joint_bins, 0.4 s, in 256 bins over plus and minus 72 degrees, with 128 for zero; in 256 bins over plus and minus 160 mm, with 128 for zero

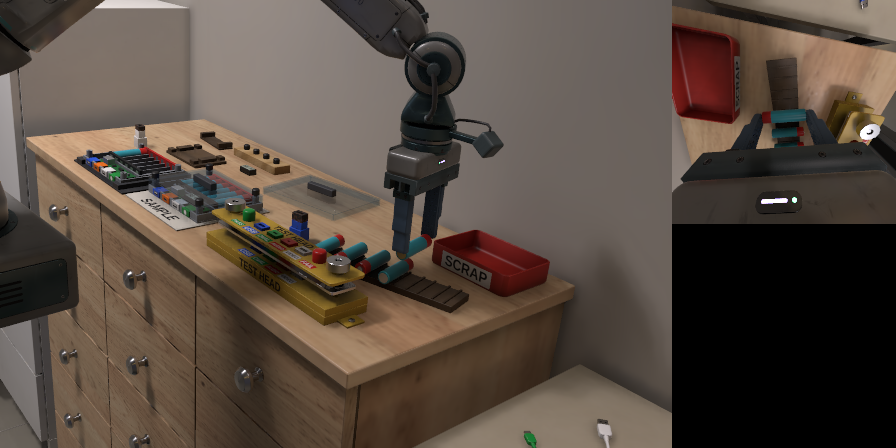R joints 18 46 -27 86 24 54 26, 532 -344 977, 0 0 -100, -98 -19 0, 63. Torso joints 585. Base. Camera -175 -923 1336, 65 67 -36, 74 -67 7

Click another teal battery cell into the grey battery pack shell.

109 116 126 151 127 118 143 122 128 128 128 128
